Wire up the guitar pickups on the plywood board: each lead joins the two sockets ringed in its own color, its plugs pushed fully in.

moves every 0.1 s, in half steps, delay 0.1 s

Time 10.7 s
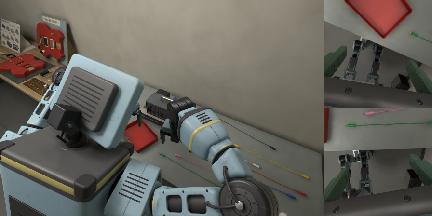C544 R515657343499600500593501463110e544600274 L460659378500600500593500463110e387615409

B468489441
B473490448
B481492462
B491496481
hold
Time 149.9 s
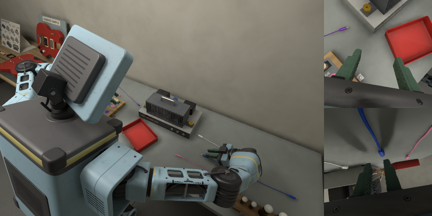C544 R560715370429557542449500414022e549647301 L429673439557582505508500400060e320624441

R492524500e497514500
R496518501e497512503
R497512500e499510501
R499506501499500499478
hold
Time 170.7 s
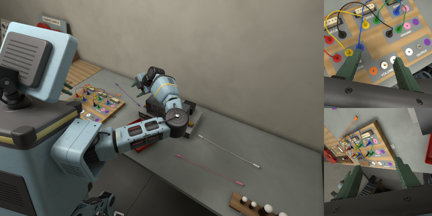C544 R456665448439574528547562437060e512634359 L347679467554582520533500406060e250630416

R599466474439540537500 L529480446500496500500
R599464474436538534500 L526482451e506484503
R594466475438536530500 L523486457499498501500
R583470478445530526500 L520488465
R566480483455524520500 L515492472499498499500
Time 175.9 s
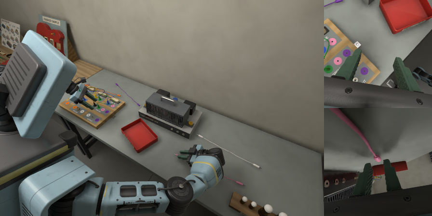C544 R521717370427557538453500412022e511657298 L398673427557582502503500400060e289626433

R496518501
R497510503
hold
R499508501500500500478
hold
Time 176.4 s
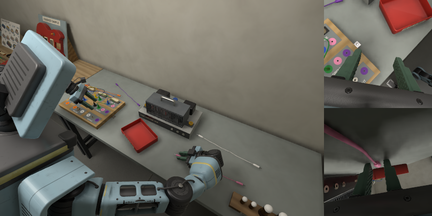C544 R521719370428558539453500412022e510658298 L398673427557582502503500400060e289625433

hold
R500508506
hold
hold
R499488501 L501498499
R501464499 L501496499
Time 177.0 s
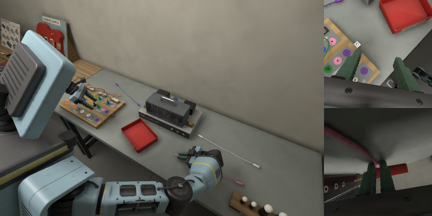C544 R520719370427557539453500412009e510658298 L398673427557582502503500400060e289626433

R506430495507496493500 L501494499
R510410490515488484500 L500496497
R519392488525478474500 L500496494
R526384484532472464500e510442458 L500496494
R529380481534468460500e507442461 L502496496
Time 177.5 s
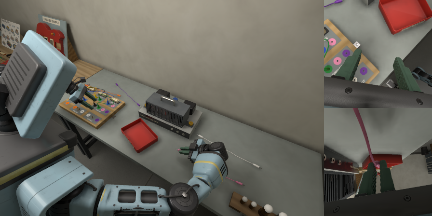C544 R523701368431561539461514409009e513649289 L398672426557582502503500400060e289625433

R529378481534466460500e504450472 L502496496
R529380481533464459500e502456482 L500496494
R530380483533464459500e502460490 L500494494
R530380483530462459500e500458497 L500496494
R530380483528462460500 L502494496
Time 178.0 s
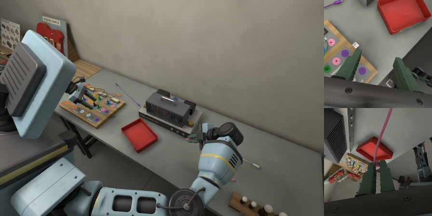C544 R530671364443572540498547412009e514635281 L399670425557582502503501400060e290624433

R529380484526462460500 L502494496
R526380487524460458500 L500492494
R514380492524456456500 L500492494
R496382501523452454500 L500492494
R459406524520454457500e494454520 L502492493
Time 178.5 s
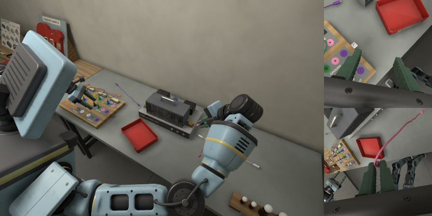C544 R538635360459582540554557438009e514623286 L399668423557582502503500400060e290624433

R425432545517460462500 L502492493
R403464557511468471500 L502494493
R394488563509476478500 L502494496
R392500563506480483500 L502494496
R390502564506480483500e496492528 L502494493
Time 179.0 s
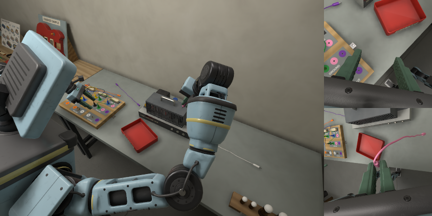C544 R519619372473588540586540470009e513616291 L399666422557582502503500400060e291623433

R390502564505480485500 L502494493
R390500564505482485500 L500494494
R390502564505482485500 L500496497
R392500563506480483500e482478563 L502494496
R392500563505480485500e475472570 L502494496
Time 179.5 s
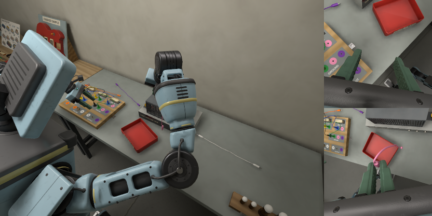C544 R489619390480590540596527488009e511613304 L400665420557582502503501400060e291622433

R393500564503480483500e466472578 L500494494
R390500564503480483500e459472582 L502494496
R390502564503480483500e452472583 L502496496
R393502564503480483500e443472583 L500496497
R397500560502482485500e436470578 L500496497
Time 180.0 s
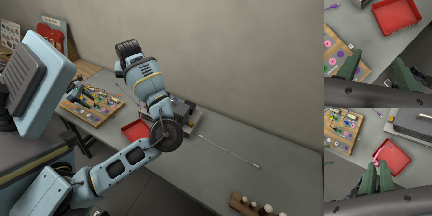C544 R460619407487591539599511507009e501605326 L400663419557582502503501400060e292621433

R412500552502484487500 L500496497
R429500541503486489500 L500496497
R459498524 L500496497
hold
L501500499
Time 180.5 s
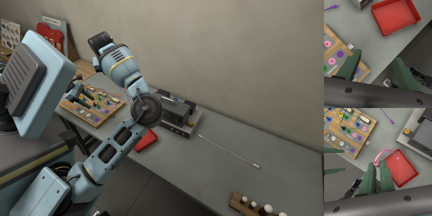C544 R439619420492592539598499521009e487600342 L400662418557582502503500400060e292620433

hold
hold
hold
hold
R500500500
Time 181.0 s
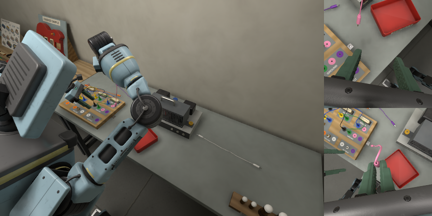C544 R439619420492591540598500521009e487600342 L400662418557582502503500400060e292620433

B505502509
B514507525
B524512542
B530516552
B530516551
